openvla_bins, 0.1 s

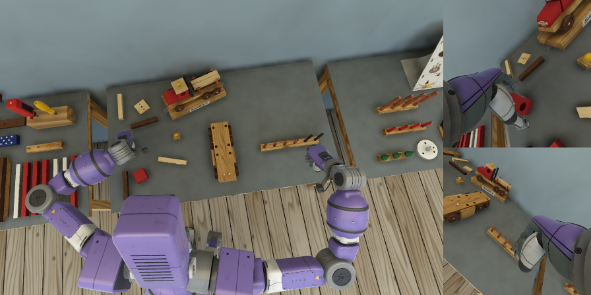R 333 51 959, 1 25 97, -35 -91 23, 0, tips 21 44 80, 17 48 125, 6 44 74, -10 40 66. L -400 -5 1104, -13 38 91, 29 90 -33, 73, tips 15 -3 125, 24 -91 126, 6 -91 125, -10 -40 66. Base. Camera 1181, 0 -25 -97

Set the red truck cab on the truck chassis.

128 128 128 128 128 128 0 128 128 128 128 128 128 128 128 128 128 128 128 122 125 128 133 127 109 195 128 128 128 128 128 128 128 128 128 128 128 128 128 128 128
